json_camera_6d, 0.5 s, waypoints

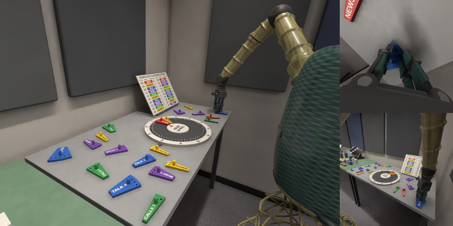R 383 -39 1329, -5 94 33, -21 -33 92, 28. Camera 417, 5 -94 -33
{"arm": {"position": [0.383, -0.039, 1.329], "rotation": [-0.977, 0.023, -0.212, -0.208, -0.328, 0.922], "gripper": 0.028}}

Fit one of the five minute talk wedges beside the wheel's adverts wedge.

{"arm": {"position": [0.384, -0.035, 1.330], "rotation": [-0.979, 0.020, -0.204, -0.199, -0.328, 0.923], "gripper": 0.000}}
